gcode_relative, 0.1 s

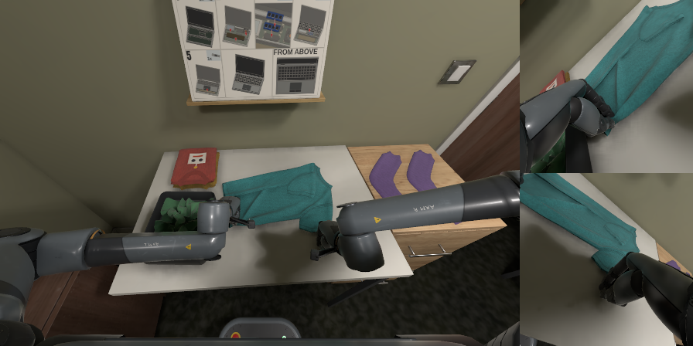R 362 -196 31, -9 0 -100, 100 -3 -9, 0, tips 16 42 123, 24 53 125, 6 51 125, -13 51 121. L 450 86 30, -5 -1 -100, -100 5 5, 0, tips 16 -36 124, 24 -51 125, 6 -50 125, -13 -48 121. Base. Head 0 49. Camera 128 0 641, 66 0 -75, 0 -100 0

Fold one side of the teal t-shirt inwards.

T1 G91 G1 X-1.5 Y-0.1 Z0.2 A0.0 B0.0 C0.0 S0.1
T2 G91 G1 X-1.9 Y-0.1 Z0.0
